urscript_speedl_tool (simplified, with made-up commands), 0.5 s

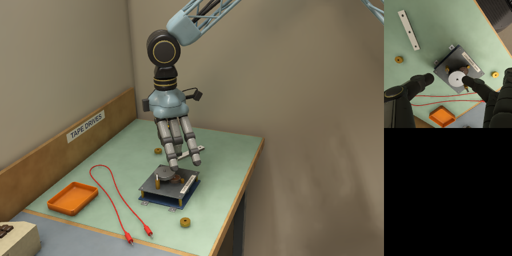R -71 498 911, 2 100 -2, 37 -2 -93, 63, tips 0 -44 170, 30 124 158, 0 42 172, -30 124 157. Camera 610, -1 43 90, 100 2 0

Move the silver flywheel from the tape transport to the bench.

speedl(in_tool([-0.040, 0.048, 0.101, 0.03, -0.01, 0.12]), a=5)
rq_move(150)
set_thumb([0.000, 0.000, 0.000])
set_index([0.000, 0.000, 0.000])
set_middle([0.000, 0.000, 0.000])
set_ring([0.000, 0.000, 0.000])
